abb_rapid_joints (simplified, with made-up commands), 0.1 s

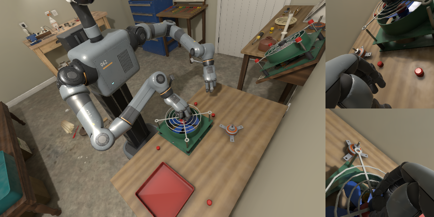R joints 41 28 -66 122 12 -104 87, 468 18 136, 1 0 -100, 99 -13 0, 25, tips 16 26 123, 25 67 124, 6 68 124, -13 40 60. L joints -1 77 -14 121 86 -50 -26, 476 304 91, 1 1 -100, -60 80 1, 29, tips 17 -24 123, 26 -70 125, 6 -70 124, -13 -40 67. Torso joints 657. Base. Camera 773 -376 731, -51 47 -72, 80 57 -20
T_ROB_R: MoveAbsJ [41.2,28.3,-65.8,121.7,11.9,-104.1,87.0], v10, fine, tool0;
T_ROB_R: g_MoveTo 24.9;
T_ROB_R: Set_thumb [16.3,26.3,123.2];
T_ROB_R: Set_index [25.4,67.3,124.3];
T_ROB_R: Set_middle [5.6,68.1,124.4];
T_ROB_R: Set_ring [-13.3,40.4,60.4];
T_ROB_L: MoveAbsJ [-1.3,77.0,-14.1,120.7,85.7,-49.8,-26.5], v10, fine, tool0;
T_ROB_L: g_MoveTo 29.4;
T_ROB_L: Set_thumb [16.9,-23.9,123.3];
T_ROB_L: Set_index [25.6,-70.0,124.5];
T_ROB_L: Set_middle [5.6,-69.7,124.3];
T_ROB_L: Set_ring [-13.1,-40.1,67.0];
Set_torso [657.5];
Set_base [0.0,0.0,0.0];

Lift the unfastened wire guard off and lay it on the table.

T_ROB_R: MoveAbsJ [41.4,28.2,-65.6,121.9,12.1,-104.5,86.9], v30, fine, tool0;
T_ROB_R: g_MoveTo 10.2;
T_ROB_R: Set_thumb [20.3,58.3,110.2];
T_ROB_R: Set_index [24.4,51.3,119.3];
T_ROB_R: Set_middle [5.6,51.1,117.3];
T_ROB_R: Set_ring [-13.2,41.4,57.4];
T_ROB_L: g_MoveTo 29.8;
T_ROB_L: Set_thumb [17.0,-23.6,123.3];
T_ROB_L: Set_index [25.8,-69.8,124.3];
T_ROB_L: Set_middle [5.6,-69.8,124.3];
T_ROB_L: Set_ring [-13.1,-40.1,67.3];
